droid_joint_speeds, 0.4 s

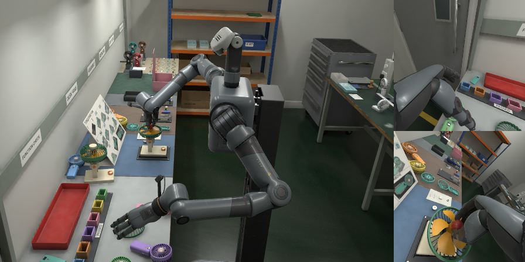R joints 53 87 -85 111 61 -87 150, 464 -485 187, 1 1 -100, -27 -96 -1, 19, tips 16 28 123, 25 64 124, 6 64 124, -13 42 57. L joints -42 30 31 122 -119 43 -145, 395 405 233, 45 -46 -76, -71 -70 1, 96, tips 17 13 122, 29 -106 123, 6 -107 125, -18 -107 121. Torso joints 780. Base. Camera 143 1462 1128, 2 -90 -44, -100 -5 4

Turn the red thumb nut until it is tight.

[0.03, -0.19, 0.13, -0.29, 0.41, -0.28, 0.41, 0.95, 0.000, 0.000, 0.000, 0.000, 0.000, 0.000, 0.000, 0.000, 0.000, 0.000, 0.000, 0.000, 0.01, 0.00, 0.00, -0.01, 0.00, 0.00, 0.00, 0.00, 0.000, 0.000, 0.000, 0.000, 0.000, 0.000, 0.000, 0.000, 0.000, 0.000, 0.000, 0.000, 0.000, 0.000, 0.000, 0.000]
